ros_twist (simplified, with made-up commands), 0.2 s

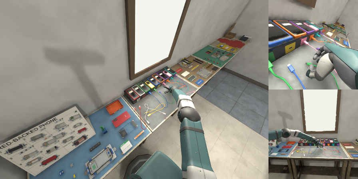R 673 517 27, -8 35 -93, 98 22 0, 12, tips 18 28 107, 17 66 108, 6 44 74. Base. Head 52 50. Camera -11 235 825, 39 51 -77, 79 -62 0

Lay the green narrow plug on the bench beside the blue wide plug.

twist: {linear: {x: 0.021, y: 0.017, z: -0.078}, angular: {x: -0.02, y: 0.00, z: 0.03}}
gripper: {position: 0.012}
thumb: {thumb_x: 0.000, thumb_y: 0.000, thumb_z: 0.000}
index: {index_x: 0.000, index_y: 0.000, index_z: 0.000}
middle: {middle_x: 0.000, middle_y: 0.000, middle_z: 0.000}
cmd_vel: {linear: {x: 0.000, y: 0.000}, angular: {z: 0.00}}
head: {pan: 0.00, tilt: 0.00}
